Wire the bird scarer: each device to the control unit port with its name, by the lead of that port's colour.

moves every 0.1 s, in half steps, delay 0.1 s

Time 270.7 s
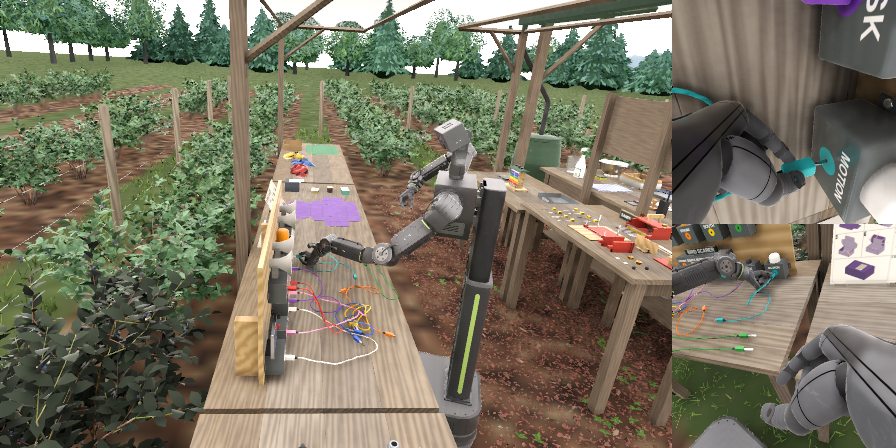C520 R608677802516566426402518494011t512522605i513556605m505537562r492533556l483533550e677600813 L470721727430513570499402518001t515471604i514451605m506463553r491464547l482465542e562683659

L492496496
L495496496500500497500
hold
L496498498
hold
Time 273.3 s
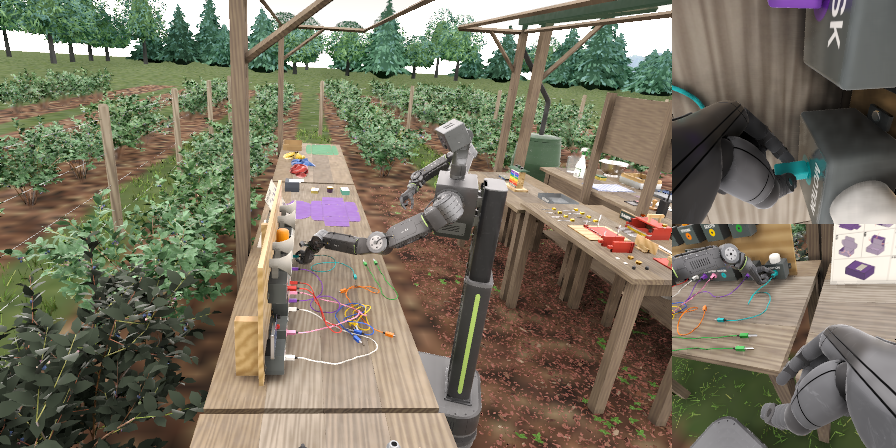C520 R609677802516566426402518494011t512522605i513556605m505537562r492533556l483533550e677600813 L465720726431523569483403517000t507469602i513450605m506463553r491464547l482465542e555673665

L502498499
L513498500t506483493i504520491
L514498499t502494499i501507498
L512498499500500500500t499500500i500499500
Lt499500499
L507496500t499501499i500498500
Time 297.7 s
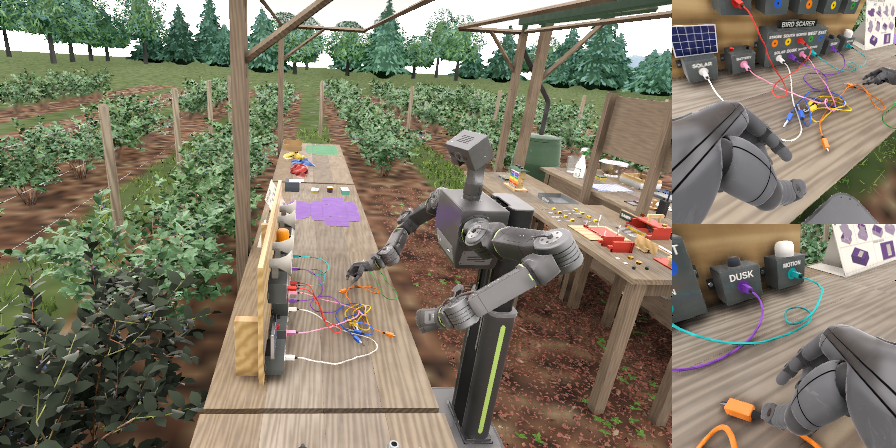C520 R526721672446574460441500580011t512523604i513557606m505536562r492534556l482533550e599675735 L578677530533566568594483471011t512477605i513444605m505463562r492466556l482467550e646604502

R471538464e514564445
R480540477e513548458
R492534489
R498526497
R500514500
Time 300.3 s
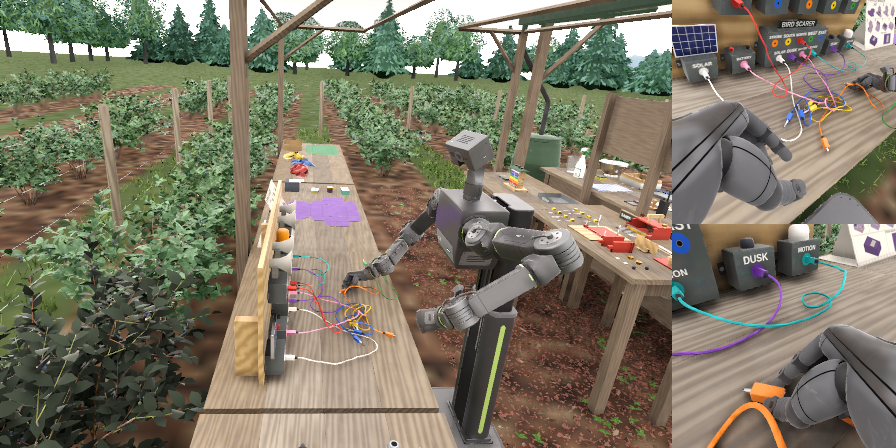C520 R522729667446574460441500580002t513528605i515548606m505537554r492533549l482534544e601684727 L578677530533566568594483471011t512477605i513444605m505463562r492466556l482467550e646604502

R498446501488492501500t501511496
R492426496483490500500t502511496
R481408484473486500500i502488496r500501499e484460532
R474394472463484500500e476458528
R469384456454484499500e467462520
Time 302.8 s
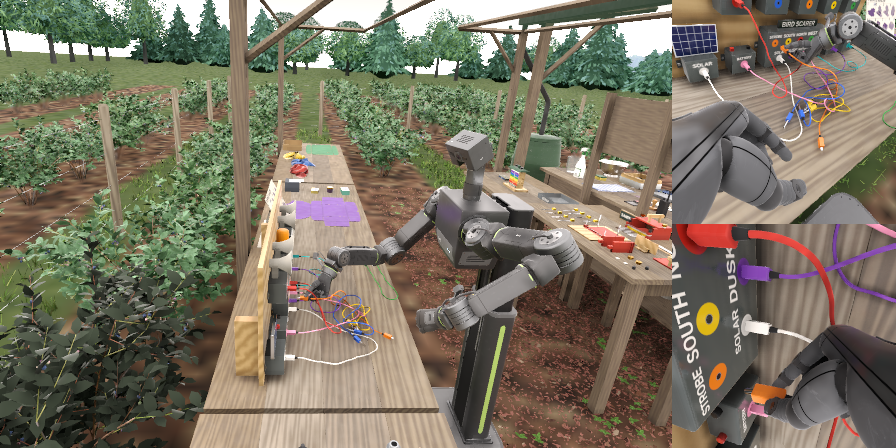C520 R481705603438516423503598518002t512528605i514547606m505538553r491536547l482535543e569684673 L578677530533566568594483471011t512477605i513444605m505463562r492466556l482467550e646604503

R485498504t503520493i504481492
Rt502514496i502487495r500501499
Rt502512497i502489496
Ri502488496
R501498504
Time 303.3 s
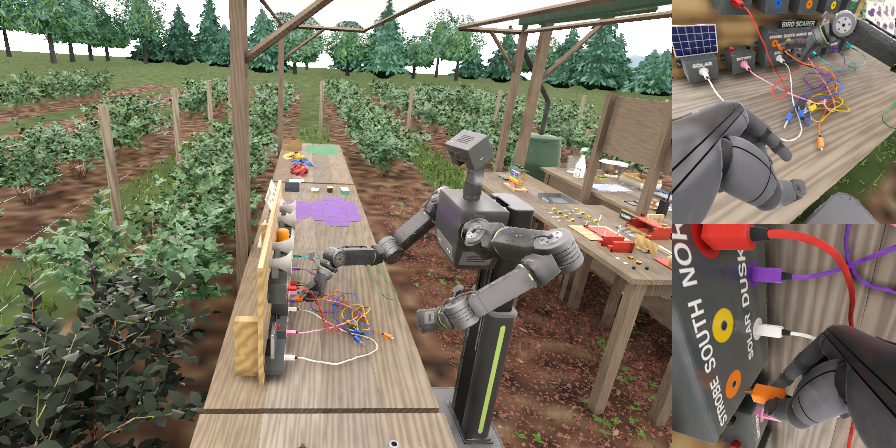C520 R478705603436516425504598517003t512527605i513547606m505538553r491536547l482535543e568683672 L578677530533566568594483471011t512477605i513444605m505463562r492466556l482467550e646604503

Rt502513496
hold
hold
hold
R494500505
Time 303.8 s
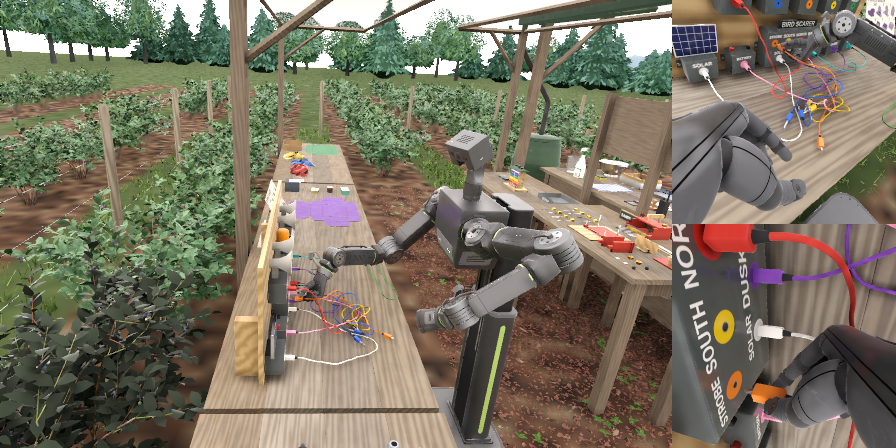C520 R478705603436516425504598517003t512527605i513548606m505538553r491536547l482535543e568683672 L578677530533566568594483471011t512477605i513444605m505463562r492466556l482467550e646604502

R488500507502500499500
R485500504
R488500501
R492500499
R493500498
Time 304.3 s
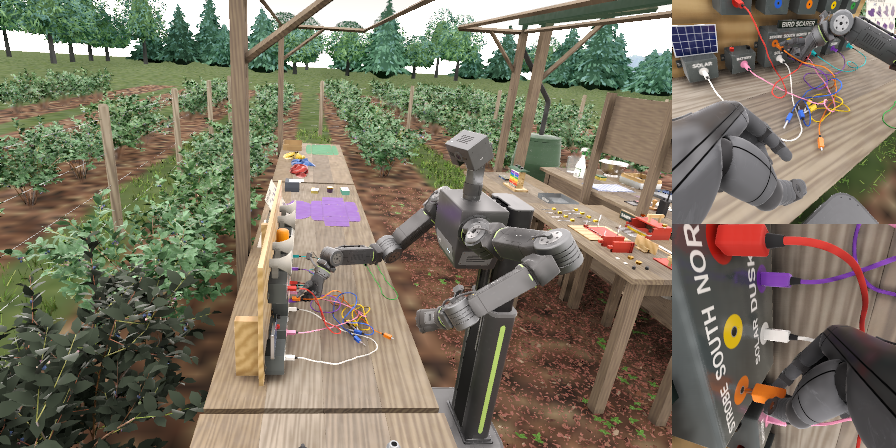C520 R475705604436517425505598518003t512527605i513548606m505538553r491536547l482535543e566681671 L578677530533566568594483471011t512477605i513444605m505463562r492466556l482467550e646604502

R494500499499500498500
R493498500499502496500
R493496500
R493496500501502494500
Rt503514495i503485494
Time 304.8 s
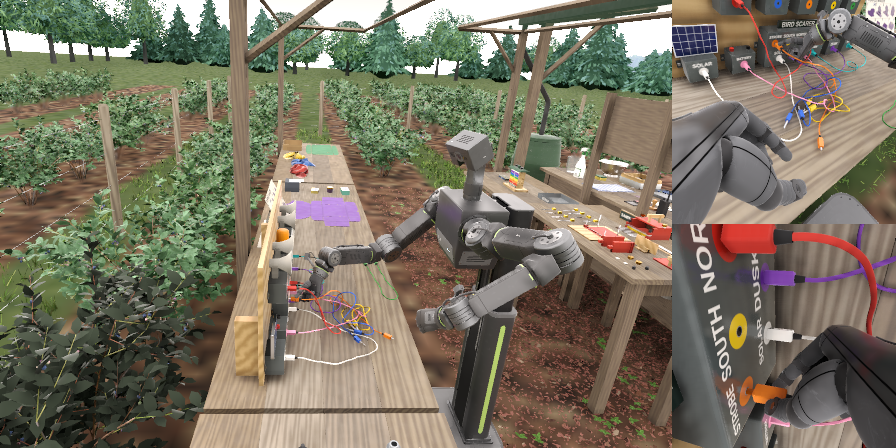C520 R474705603436518425507598518003t511528605i513548606m505538553r491536547l482535543e564679669 L578677530533566568594483471011t512477605i513444605m505463562r492466556l482467550e646604502

Rt503516494i503482493
Rt503518494i503480492
Rt503520493i502478491
Rt504521492i501476489
Rt504522491i501475488
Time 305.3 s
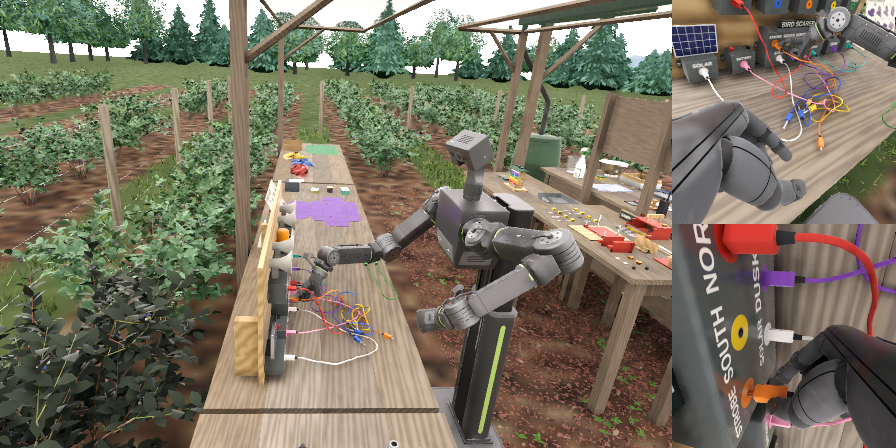C520 R474706603436520425509598518001t510529604i515548607m505538553r491536547l482535543e564679669 L578677530533566568594483471011t512477605i513444605m505463562r492466556l482467550e646604502

hold
hold
R494496499499500498500t506525489i505472486e488488501
R490496500498500494500t506528487i505470483e480478500
R487494500498502491500i506469483e475470496
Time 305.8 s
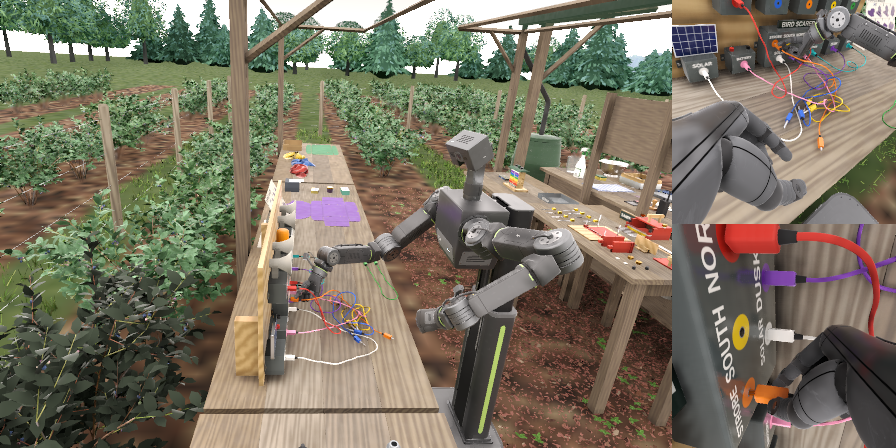C520 R473705603437520425510598518001t509530604i514548606m505538553r491536547l482535543e563678669 L578677530533566568594483471011t512477605i513444605m505463562r492466556l482467550e646604502

R483492500500502490500t507528487e472466493
R482492499502502489500e473462490
R479492498500502490500e472462489
R480494500500502493500e474464489
R480496500499502496500e480470490
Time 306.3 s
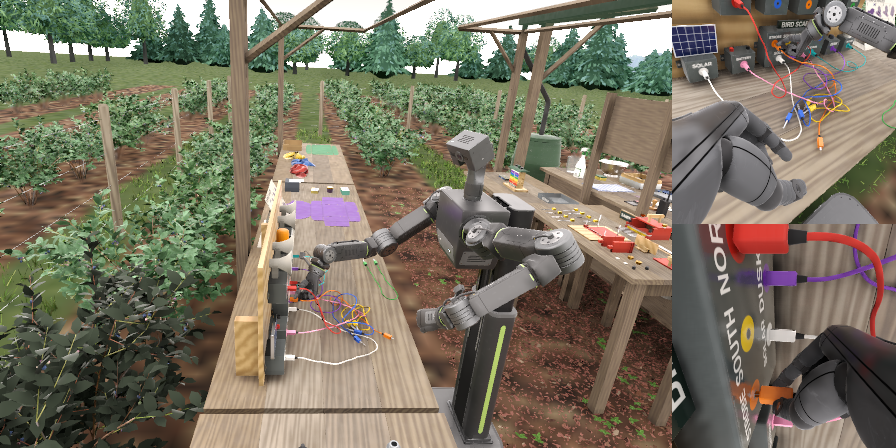C520 R472705603438525426518597518000t504532603i513549607m505538553r491536547l482535543e559672669 L578677530533566568594483471011t512477605i513444605m505463562r492466556l482467550e646604502

Re484476492
hold
hold
R487498500
hold
hold
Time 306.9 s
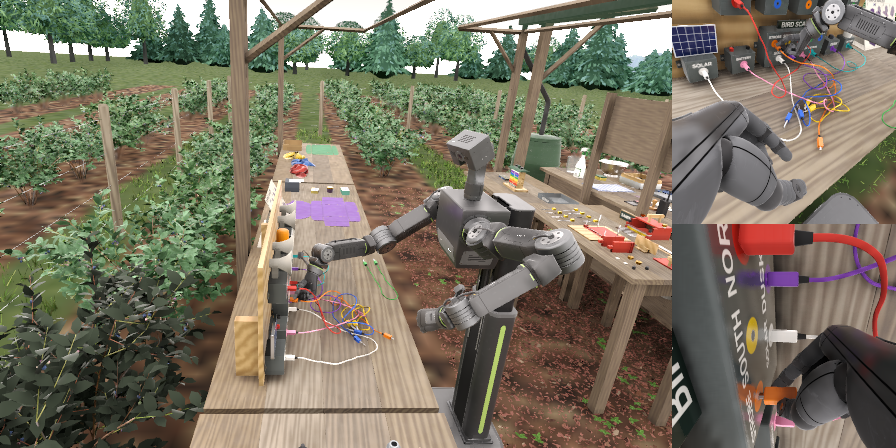C520 R471705603438526426519597518000t502533602i513549607m505538553r491536547l482535543e558670669 L579677530533566568594483471011t512477605i513444605m505463562r492466556l482467550e646604502

R500500503
R510502507
R512502506
R509500506500500500500t509520493i504475489
Rt502507498i501492498
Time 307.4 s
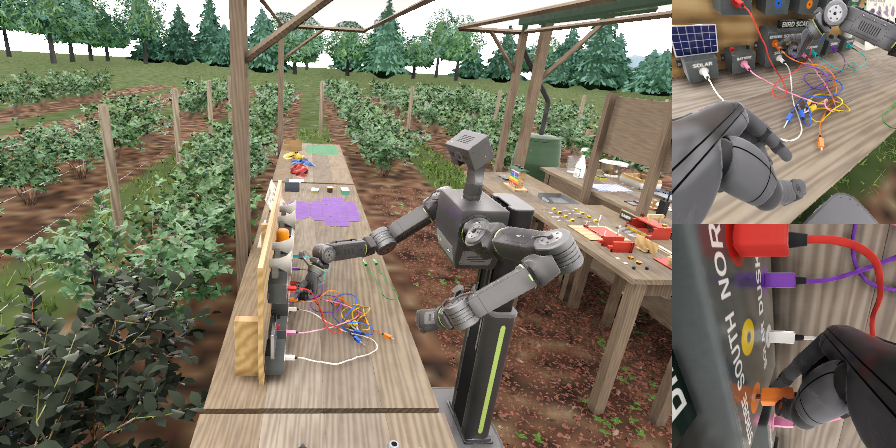C520 R472706604437526426519597518000t503531603i514547606m505538553r491536547l482535543e559673671 L578677530533566568594483471011t512477605i513444605m505463562r492466556l482467550e646604502

Rt499501499i499502500
Rt499500499i499503500
Rt500500499i499503499
Rt500499500i499503500
Rt502496500i499507499m500500501r500499501l500500501
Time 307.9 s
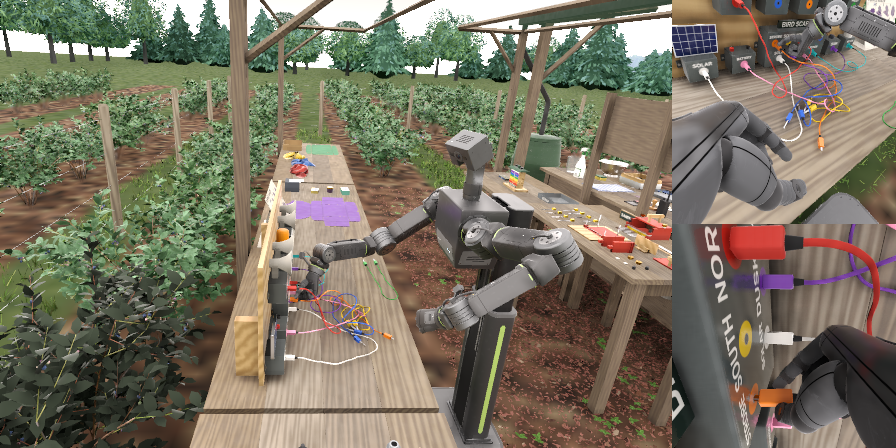C520 R472706604438526426519597518004t502528603i513552606m505538553r491536547l482535543e559673671 L578677530533566568594483471011t512477605i513444605m505463562r492466556l482467550e646604502

Rt507491501m500500503l500499503
Rt509492501m500499504r500498505
Rt507496502i500502500m500499506r500499503l501498505
Rt504500501m500500504r500499506l500500503
Ri500499500m500501503
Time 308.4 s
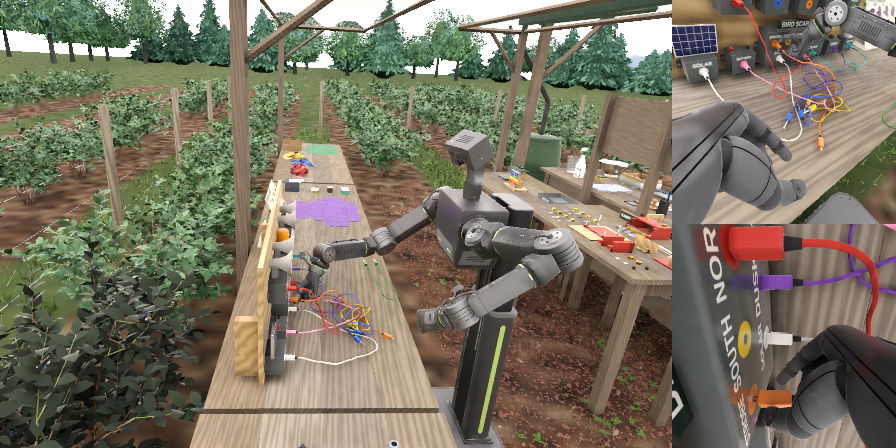C520 R472706604438526426519597518013t511521604i513557606m505537559r491534551l482533548e559673671 L578677530533566568594483471011t512477605i513444605m505463562r492466556l482467550e646604502

Rm500500502r500499504l500500501
Rt501501500m500500502r500500502l501499502
hold
Rm500500502
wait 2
R510500500500500507500
R516502498499498516500
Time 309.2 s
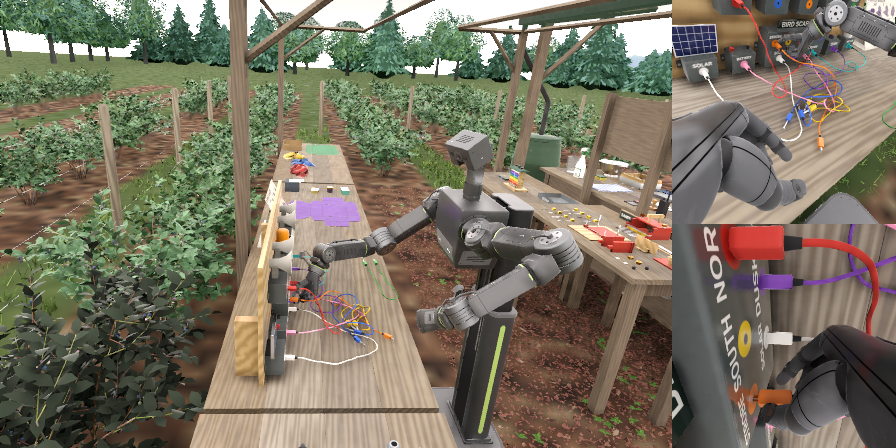C520 R472706604437526426518597518011t512523604i513556606m505537562r492534555l482533550e559673671 L578677530533566568594483471011t512477605i513444605m505463562r492466556l482467550e646604502

R522504496500496520500
R525504494500496523500
R525502494498496524500
R525502494497496522500
R519502496498496517500
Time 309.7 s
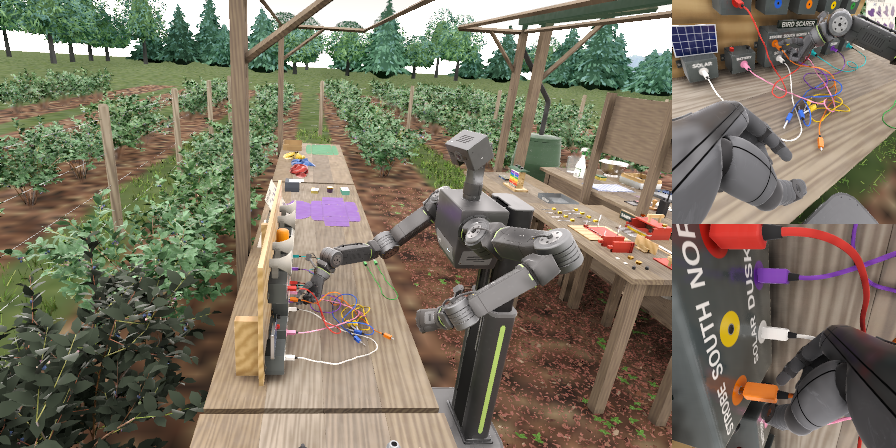C520 R477706602436515425502598518011t512523604i513556606m505537562r492534555l482533550e564679675 L578677530533566568594483471011t512477605i513444605m505463562r492466556l482467550e646604502

hold
hold
Rt500503500i500496500
Rt500505500i500494500
hold
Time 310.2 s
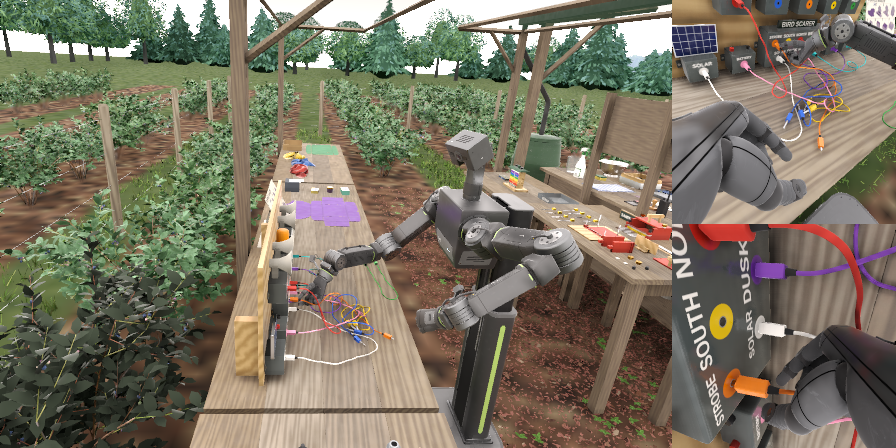C520 R478706602436513424499598517006t512526605i513553606m505537562r492534555l482533550e565681676 L578677530533566568594483471011t512477605i513444605m505463562r492466556l482467550e646604502

Rt500505500i501494500
Rt500505500i501494500
Ri501494500
Rt500505500i501494499
Rt500505500i500497499
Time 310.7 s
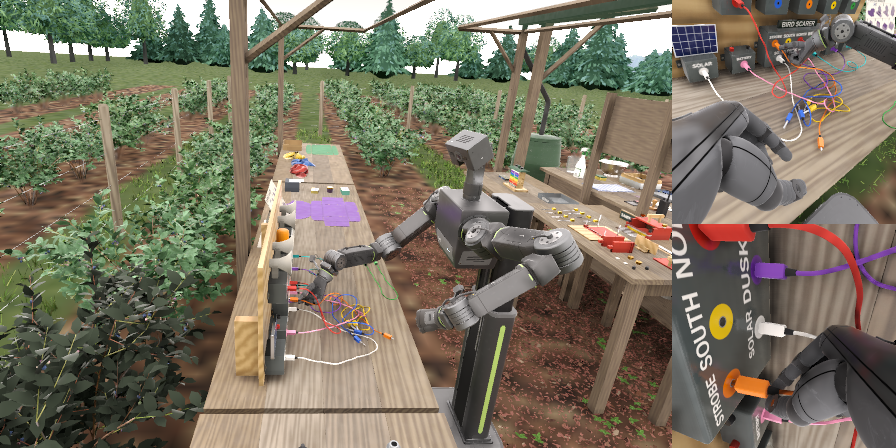C520 R478706602436513424499598517000t512531605i514546606m505537562r492534555l482533550e565681676 L578677530533566568594483471011t512477605i513444605m505463562r492466556l482467550e646604502

Rt500504500i500499499
Rt501505498i501493498
Rt501510496i502487496m500500498r500500498l500500498
R498496501t502513494i503483494m500500497
R496494501r500500497l501500498
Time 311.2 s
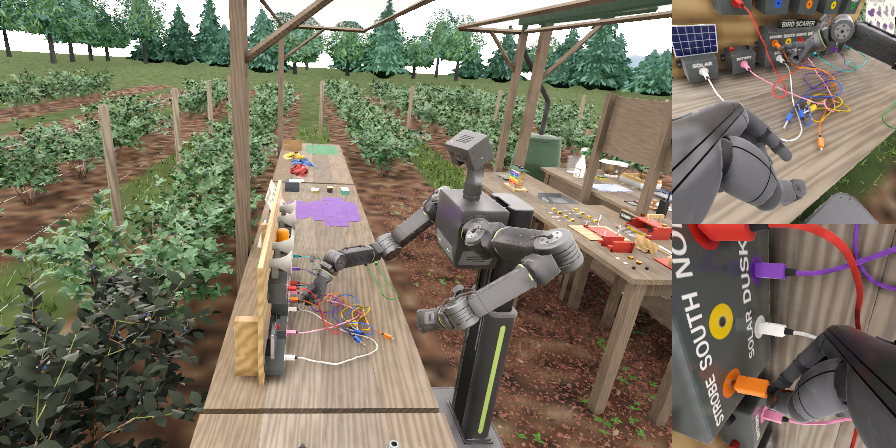C520 R478706602436513424499598517000t512533604i514544606m505537561r492534554l482533549e565681676 L578677530533566568594483471011t512477605i513444605m505463562r492466556l482467550e646604502

R493492500t502513495m500500497l501501498
R491492502t502513495i503485494m500500497r500500498
R488492501t502514495i503485493r500500498l500500498
R486494501m500500497r500500498l500500498
R483494500r500500498
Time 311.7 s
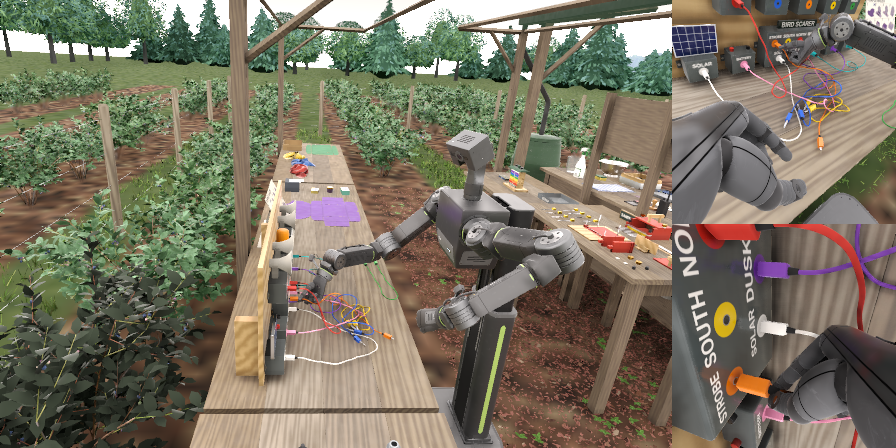C520 R477706602437513424499598517000t511534604i514542605m506537557r492534551l482533546e565680675 L578677530533566568594483471011t512477605i513444605m505463562r492466556l482467550e646604502

R483496500m500500498r500500498l500500498
Rm500500498r500500498l500501498
hold
hold
Rm500501499r500501499l500501499
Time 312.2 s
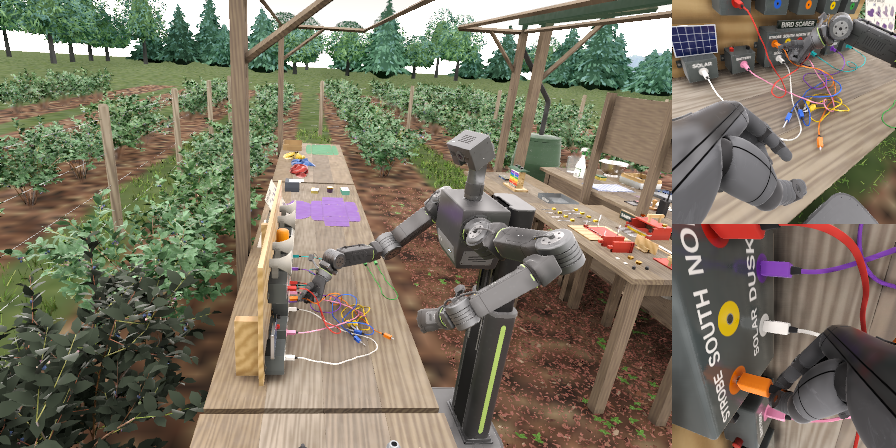C520 R476705602437513424499598517000t511535604i514542605m506537554r492534549l482534544e564680674 L579677530533566568594483471011t512477605i513444605m505463562r492466556l482467550e646604502

hold
hold
hold
R502498503r500501499
R511498504t503512495i503486494
R511500504t502506497i501492496m500499502r500500501l500500501
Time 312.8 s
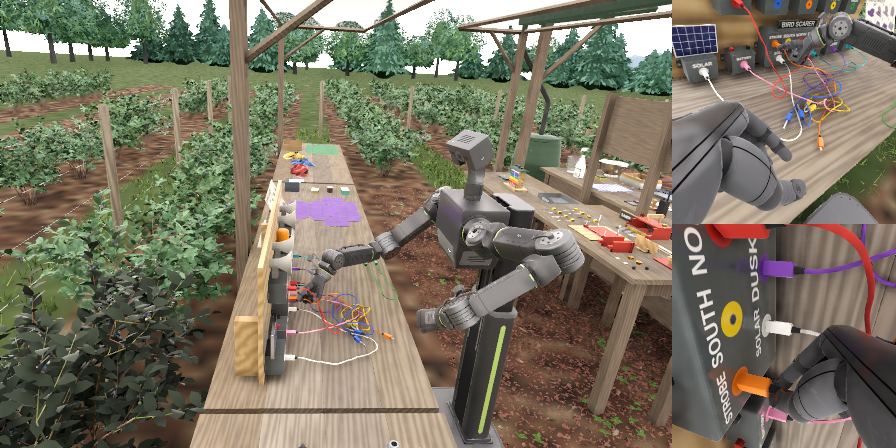C520 R476705602437513424499598517000t512535604i514543605m506538553r492535548l482535543e564680675 L578677530533566568594483471011t512477605i513444605m505463562r492466556l482467550e646604502

R511498504t501496500i499504500m500500505r500499504l500499503
Rt501489501i499513501m500498507r500499507l501497505
Rt500488501i498515501m500499505r500499506l501498506
Rt500490501i499513500m500500502r500500505l501499505
Rt500496500i500505500m500500502r500500503
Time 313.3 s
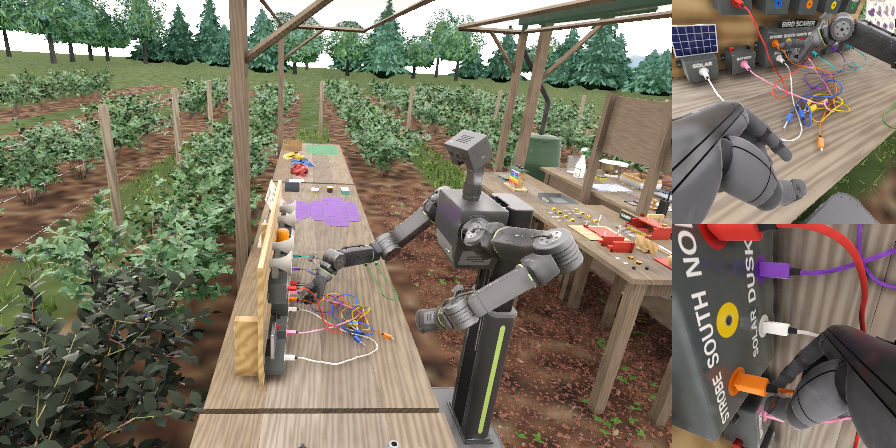C520 R477705602436513424499598517008t513525605i513554605m506536560r492534554l482532548e565681675 L578677530533566568594483471011t512477605i513444605m505463562r492466556l482467550e646604503

Ri500501500r500500503
R504498505m500500502 L498502504
R510492523500498503500i500499500m500500502 L483512510498494501500
R519486546499494506500i500499500r499500501e511512552 L463526520498486501500
R542486569502486513500r499500500e531526584 L438544531498476501500
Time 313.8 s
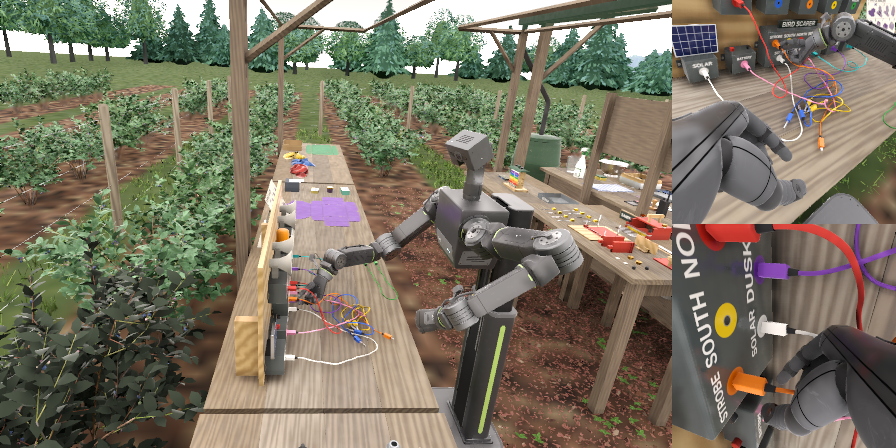C520 R478705603437512424499598517012t513522604i513557605m506536562r492534557l482533550e566682678 L576678530532566568595483473011t512477605i513444605m505463562r492466556l482467550e645605502

R566488585505478524500r500500499e553536608 L417558542497468502500
R592492599511472534500 L398574551495458504500
R607494602514468542500r500500498 L392582556495452506500
R599494588514470539500r500500499 L407572550495456506500
R579494568512476533500 L427556540498462507500
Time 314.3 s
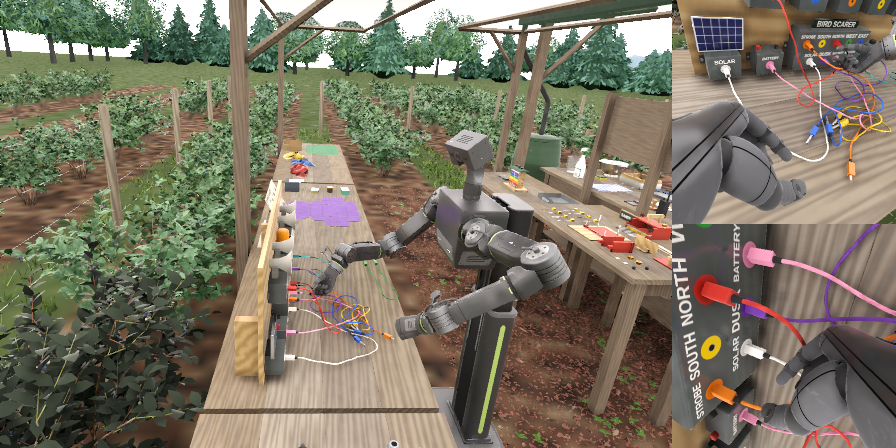C520 R492703620447507415478595521011t513522604i513556605m506536563r492534556l482533550e579688702 L558691539514568572599483496011t512477605i513444605m505463562r492466556l482467550e634617497

R561494554510480527500 L446542531498468507500
R550496547508484524500 L455538524496472505500
R546496545507486522500 L458534524496474505500
R547494550510486523500 L461532522496472505500
R549494556511484524500e541470574 L467530520499470506500
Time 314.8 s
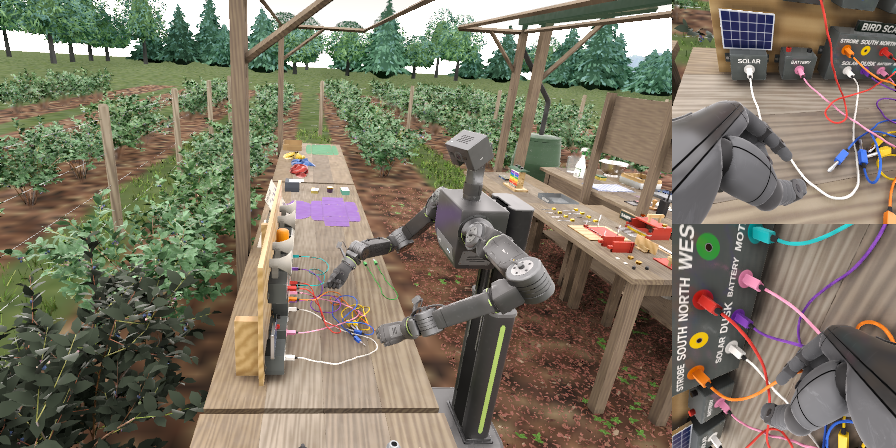C520 R504702631457504410458588524011t513522604i513556605m506536563r492534556l482533550e589687716 L547700544498569572598486516011t512477605i513444605m505463562r492466556l482467550e627624496

R553492560512482526500 L472530516499466506500
R555490564512480529500 L474530515499466506500
R564488575514476532500 L481532502498456507500e491538502
R578484594518470541500 L494532482496442508500e520554500
R582480599520468540500 L509528466496438508500e549568498
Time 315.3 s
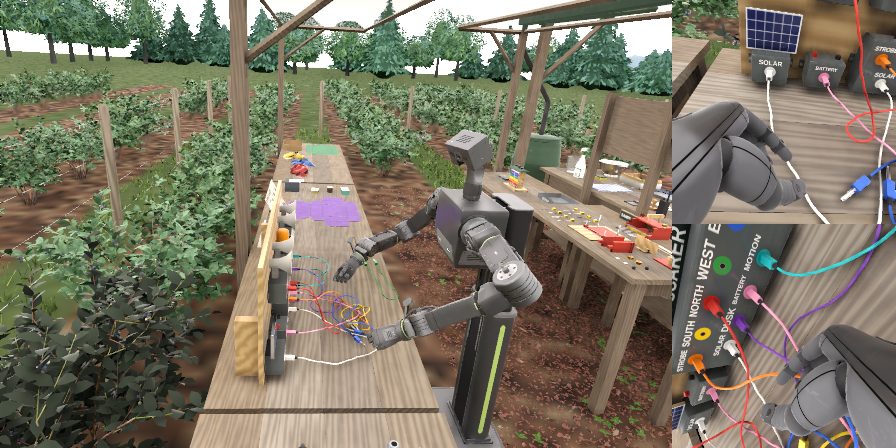C520 R515701643468505405439576525011t513522604i513556605m506536563r492534556l482533550e598677733 L540706546478569569591491539011t512477605i513444605m505463562r492466556l482467550e622629496

R573480590519470536500 L522520453494442505500e566558501
R559482576516474528500 L532512446492452503500e575550506
R548484564514478525500 L533508440493458500500e577542510
R544484559512478523500 L531506442493462500500e578542514
R548482561514476522500 L534502442493462500500e583546520
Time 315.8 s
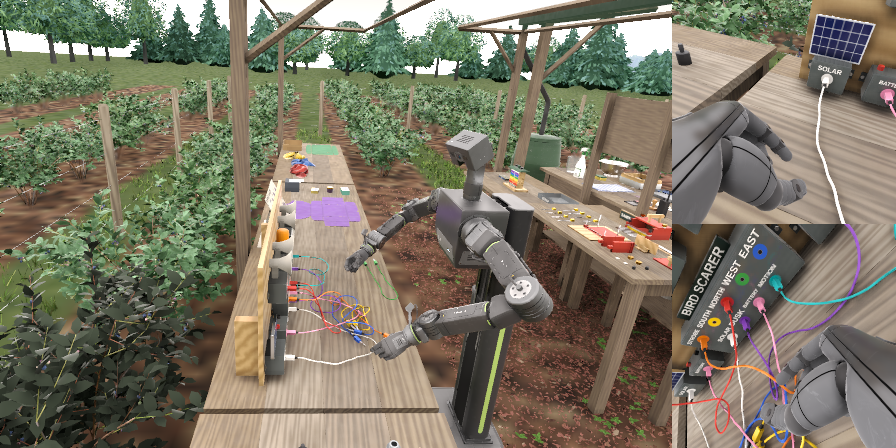C520 R528697659484512402420557520011t513522604i513556605m506536563r492534556l482533550e605656748 L543710537454571553572495569011t512477605i513444605m505463562r492466556l482467550e636639498

R551478572515472524500 L540500443493460500500e588550527
R556474581518472524500 L546500441494460499500e591552534
R564468595520468527500 L547498440494460499500e591554541
R577462610527460530500 L550494437494460499500e591558551
R589458618532450529500 L548492447494464499500e580552550
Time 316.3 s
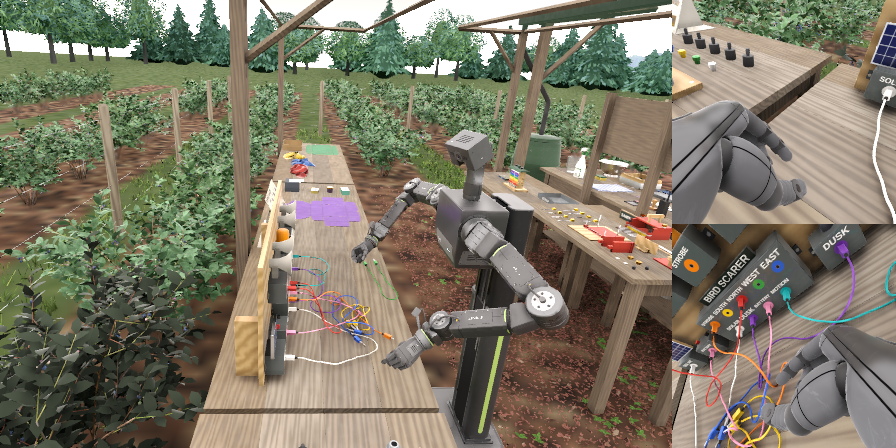C520 R538693674499522402409540510011t513522604i513556605m506536563r492534556l482533550e610633754 L550710524442573536551498586011t512477605i513444605m505463562r492466556l482467550e653649504

R594456625537444530500 L539494458494470499500e560542543
R593452627540442527500 L525496474496480498500e537528530
R590448630542442526500 L514498485
R584446622542444523500
R576448611537448520500
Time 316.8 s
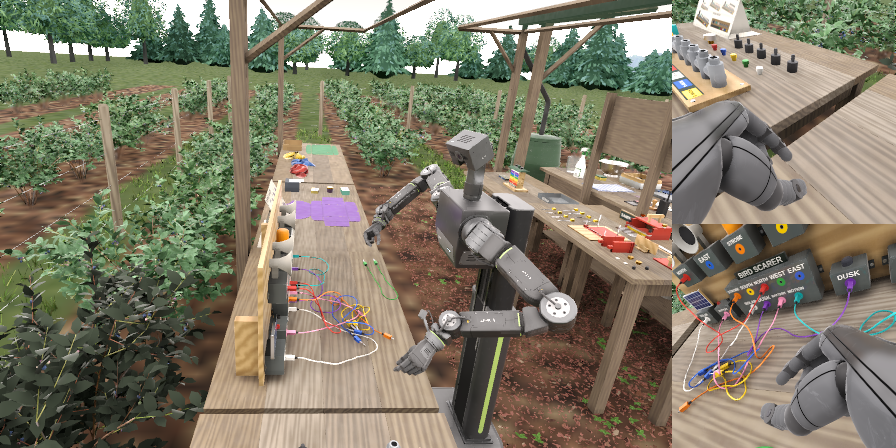C520 R556684699525548416404521483011t513522604i513556605m506536563r492534556l482533550e629617754 L556709517438574525537500593011t512477605i513444605m505463562r492466556l482467550e661654510

R563456590532456516500
R547464570524464512500
R530476547516476508500
hold
hold
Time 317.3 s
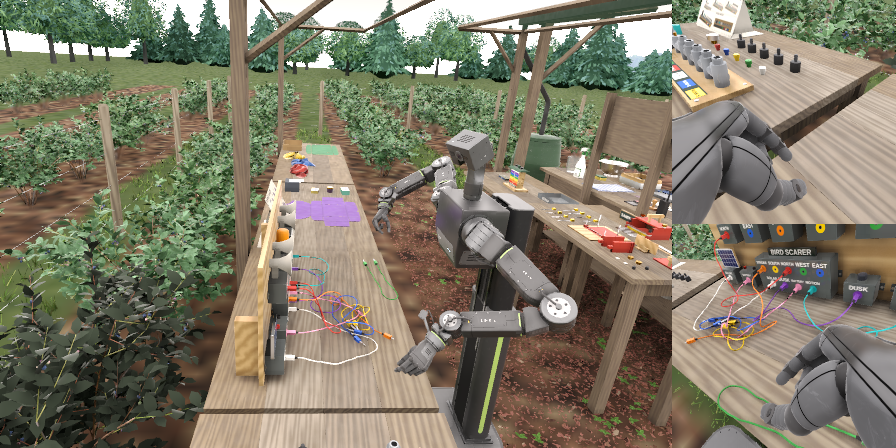C520 R567677715539565434409517463011t513522604i513556605m506536563r492534556l482533550e636610752 L556709517438575524537500593011t512477605i513444605m505463562r492466556l482467550e661655510

R502498503503498500500
hold
hold
hold
hold
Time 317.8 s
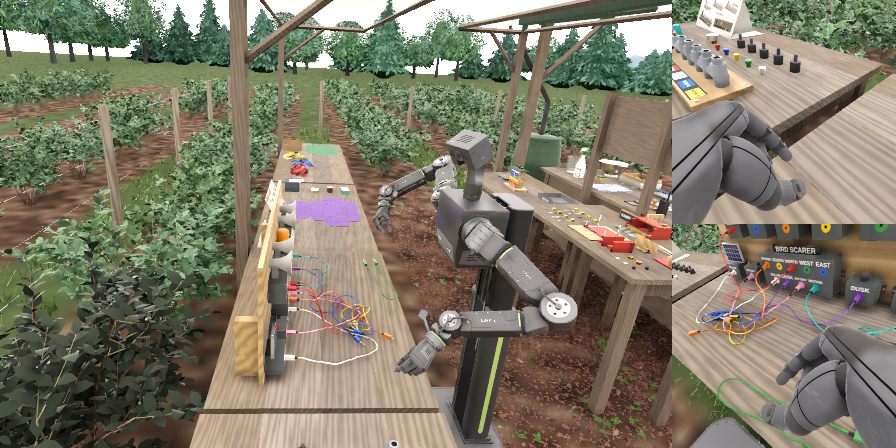C520 R568677716540566436409517462011t513522604i513556605m506536563r492534556l482533550e636610752 L556709517438575524537500593011t512477605i513444605m505463562r492466556l482467550e661654510

hold
R498500497
hold
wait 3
B500497500
B500488500
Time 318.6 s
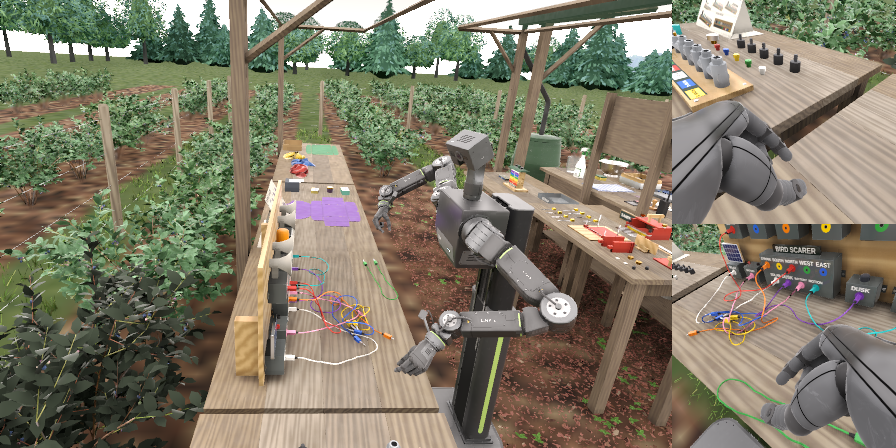C520 R567677716540566436409517462011t513522604i513556605m506536563r492534556l482533550e635610752 L556709517438575524537500593011t512477605i513444605m505463562r492466556l482467550e661654511

B500475499
B500463499
B499453499
B499446499
B500441498
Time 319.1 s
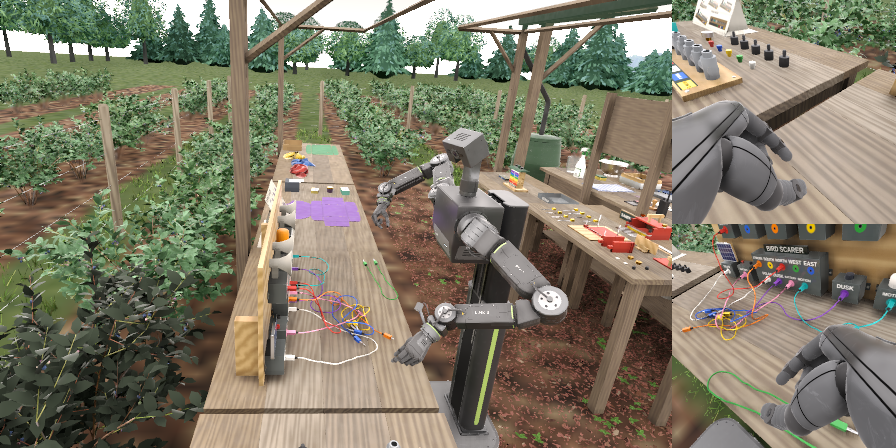C520 R567677733539566436409517462011t513522604i513556605m506536563r492534556l482533550e635610772 L555709535438575525537500593011t512477605i513444605m505463562r492466556l482467550e660655531

B500439498
B499439498
B499441499
B500446499
L502500499 B500454499
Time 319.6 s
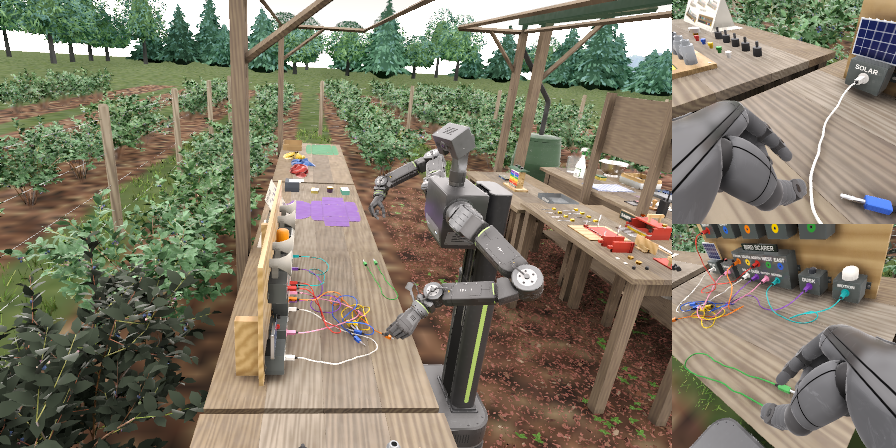C520 R566677766539566436409517462011t513522604i513556605m506536563r492534556l482533550e634610804 L553709567438575525537500593011t512477605i513444605m505463562r492466556l482467550e658655562

B500465499
B499476499
B500488499
hold
hold
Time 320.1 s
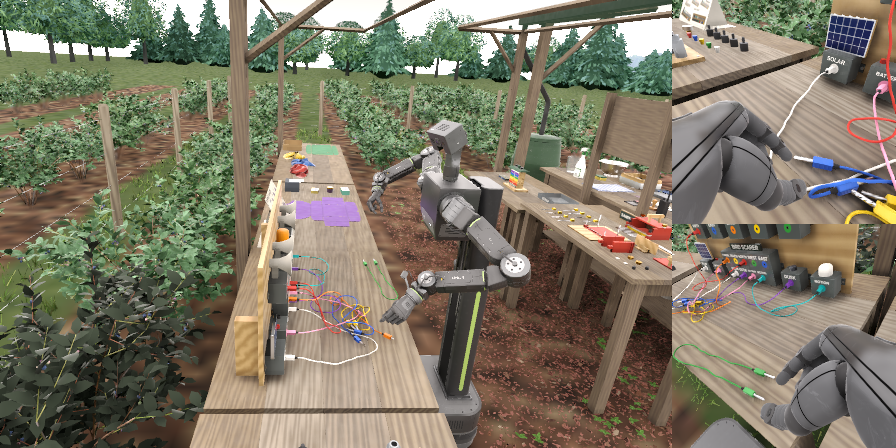C520 R566677781539566435409517463011t513522604i513556605m506536563r492534556l482533550e634610815 L552709582438575525538500593011t512477605i513444605m505463562r492466556l482467550e657654574

hold
hold
hold
hold
hold
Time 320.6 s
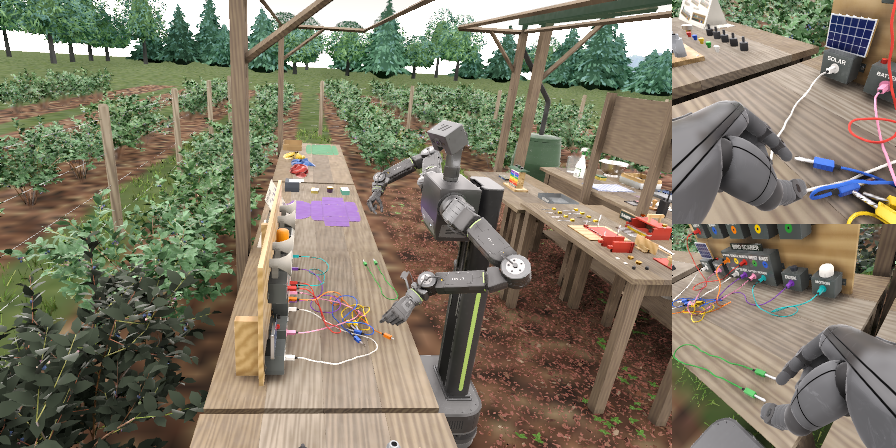C520 R566677780539566436409517463011t513522604i513556605m506536563r492534556l482533550e634610815 L552709582438575525538500593011t512477605i513444605m505463562r492466556l482467550e657655573

hold
L487508502e491520504
L473516510e480538507
L455528516500502500500e462552506
L444536522e447554502
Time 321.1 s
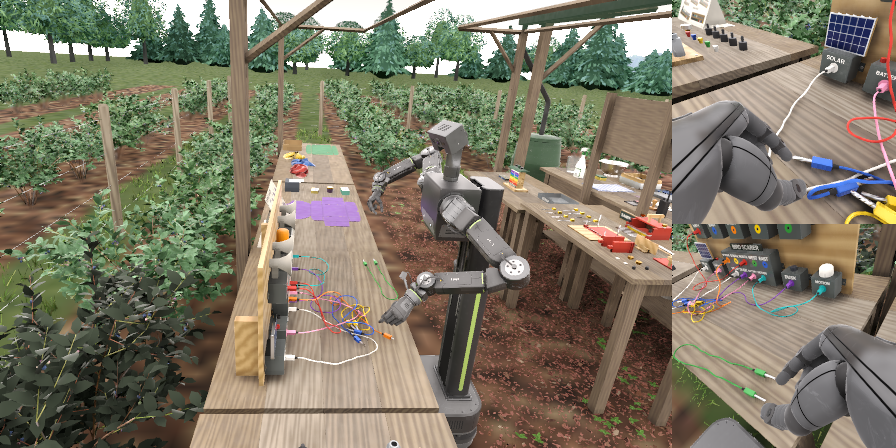C520 R566677780539566436409517463011t513522604i513556605m506536563r492534556l482533550e634610815 L550711582438575525538500593011t512477605i513444605m505463562r492466556l482467550e655659574

L438544521e438556504
L438550521500502500500e439556508
L443556520e444558515
L449560518500504500500
L462556516
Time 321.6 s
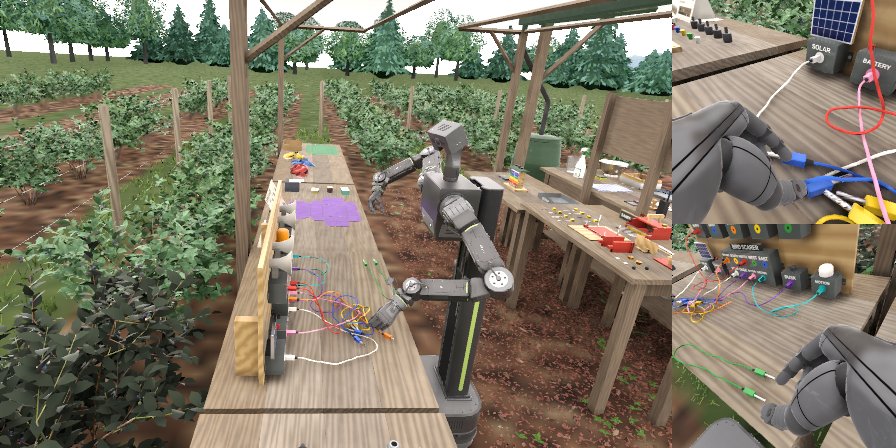C520 R566677780539566436409517463011t513522604i513556605m506536563r492534556l482533550e634610815 L538720586439575526539500592011t512477605i513444605m505463562r492466556l482467550e643671576

L473548510
L486536505
L494526502
L498514501
hold
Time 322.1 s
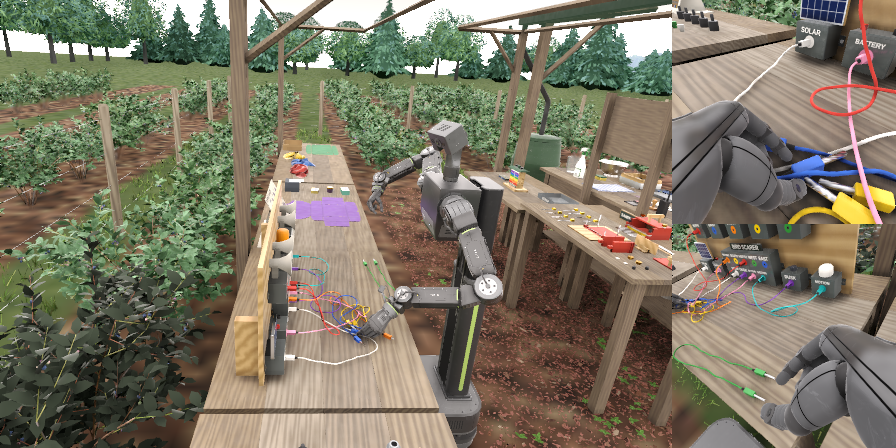C520 R566677780539566436409517463011t513522604i513556605m506536563r492534556l482533550e634610815 L534729588439575527540500592011t512477605i513444605m505463562r492466555l482467550e640677580

hold
Lt501497500i500502500
Lt501495500i500505500
Lt501495500
Lt500495500i500505500
Lt500495500i500505500
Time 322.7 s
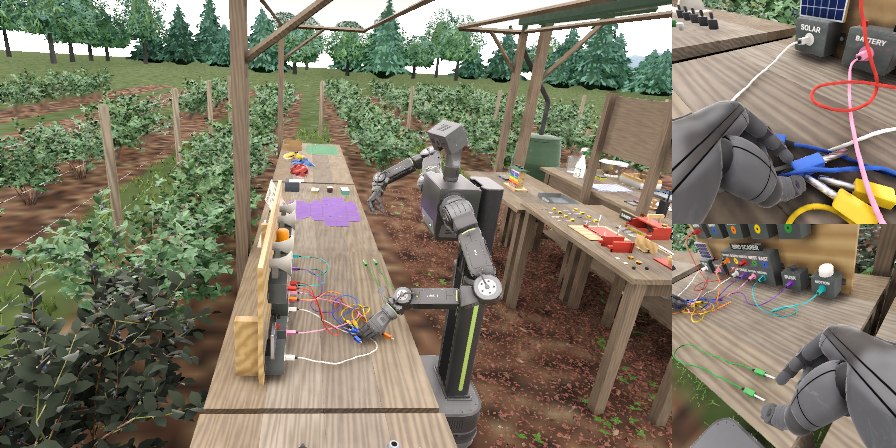C520 R566677780539566436409517463011t513522604i513556605m506536563r492534556l482533550e634610815 L534729588439575527540500592005t513473605i513448606m505463562r492466555l482467550e640677580

Lt500500499i501506500
Lt500501500i501507500
Lt500494498i501506498
Lt501485496i502513495m500500498r500500499l500500498
Lt502476492i503520490m500500497r500500498
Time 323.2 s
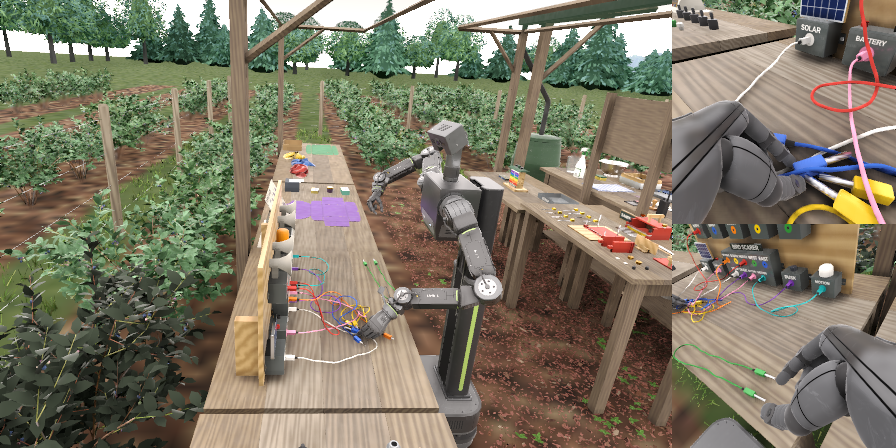C520 R566677780539566436409517463011t513522604i513556605m506536563r492534556l482533550e634610815 L534729588439575527540500592003t512473605i514451606m505463562r492466555l482467550e640677580

Lt503475491i504522490l501500498
Lm500500497r500500498l501499498
Lm500500497r500500498
Lt502487495i502512495r500500498l500500498
Lt501494498i501506498m500500497r500500498l500500498
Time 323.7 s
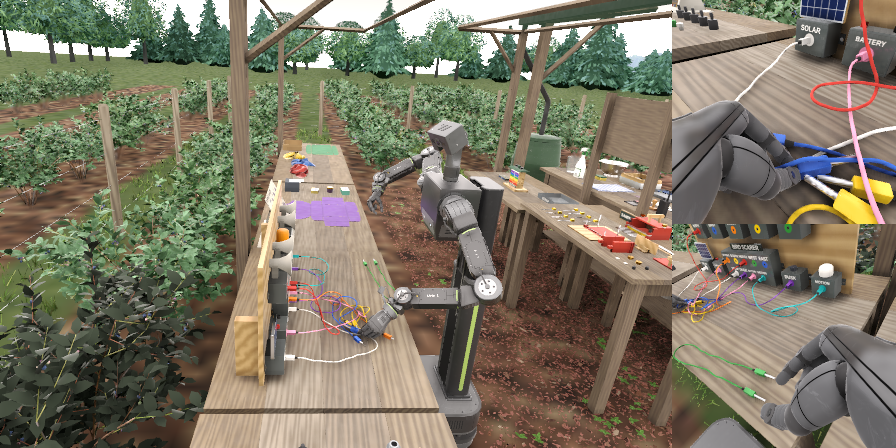C520 R566677780539566436409517463011t513522604i513556605m506536563r492534556l482533550e634610815 L534729588439575527540500592000t512466604i514456605m505463558r492466552l482466547e640677580

hold
Lt501495498i501505498m501500500r500499499
Lm500500502r500499500l500500501
Lt501498499i500502499m500500502r500499501
L500500500t500505500i499494500m500500504r500500502
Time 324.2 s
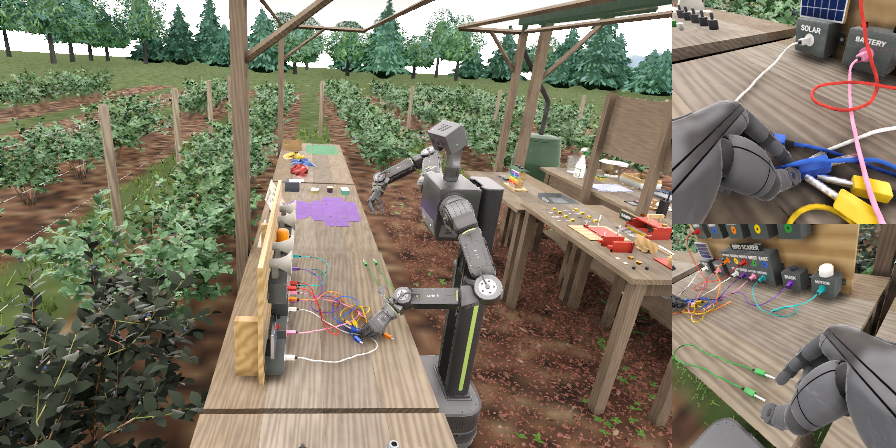C520 R566677780539566436409517463011t513522604i513556605m506536563r492534556l482533550e634610815 L534729588439575527540500592000t512467604i514455605m505463557r492466551l482466546e640677580

L500490500t500510501i498489501m500500502l500500501
L503476498t501511501i499489501m500500502r500500502l500500501
L517462490i499492500m500500502r500500502l500500501
L532456483t500503500i500497500l500500501e526452471
L543462480r500500502l500500501e535448474
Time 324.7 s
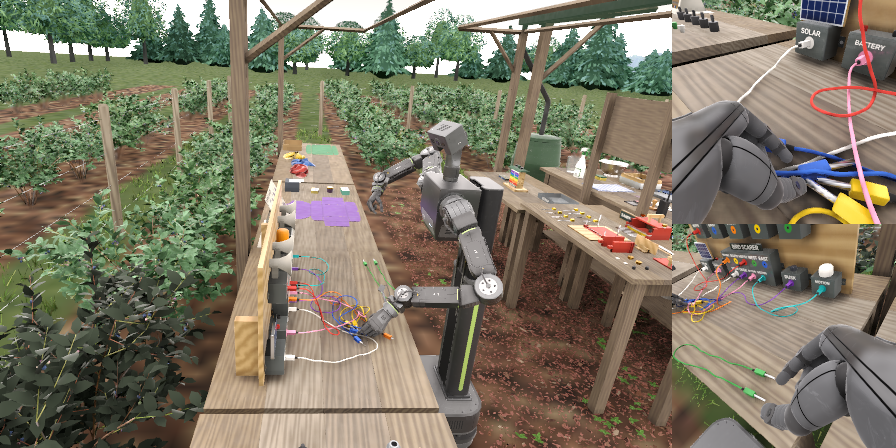C520 R566677780539566436409517463011t513522604i513556605m506536563r492534556l482533550e634610815 L535725588439575526540500592011t513478605i513444605m506463560r492466553l482466547e642673578

L546472481m500500501l500500501
L535484486l500500501
Lr500500501l501501502
hold
hold
